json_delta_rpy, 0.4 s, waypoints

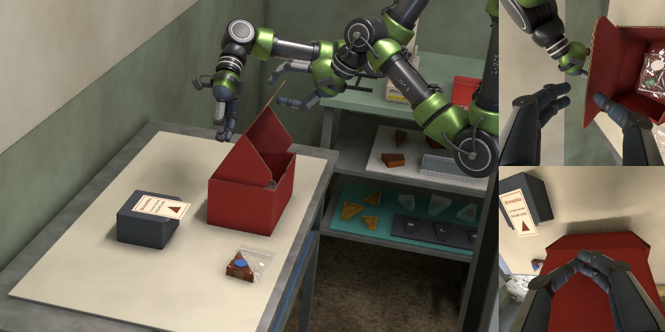R 605 -37 1046, 0 24 -97, -25 -94 -23, 0, tips 0 -6 145, 12 3 146, -12 3 146. L 482 4 1188, 89 -21 -40, -39 10 -92, 33, tips 0 26 145, 12 -25 147, -12 -24 147. Base. Camera 505 1720 1849, 2 -89 -45, -100 -5 6

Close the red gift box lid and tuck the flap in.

{"right": {"position": {"x": 0.2, "y": 2.4, "z": -1.1}, "rotation": {"roll": 0.4, "pitch": 0.8, "yaw": -0.9}, "thumb": {"thumb_x": 0.0, "thumb_y": 1.9, "thumb_z": -0.2}, "index": {"index_x": 0.0, "index_y": -1.2, "index_z": -0.4}, "middle": {"middle_x": 0.0, "middle_y": -1.1, "middle_z": -0.7}}, "left": {"position": {"x": 1.0, "y": -1.1, "z": -0.8}, "rotation": {"roll": -0.1, "pitch": 0.5, "yaw": 0.0}, "thumb": {"thumb_x": 0.0, "thumb_y": -0.5, "thumb_z": -0.1}, "index": {"index_x": 0.0, "index_y": -0.1, "index_z": -0.1}, "middle": {"middle_x": 0.0, "middle_y": -0.1, "middle_z": -0.1}}}
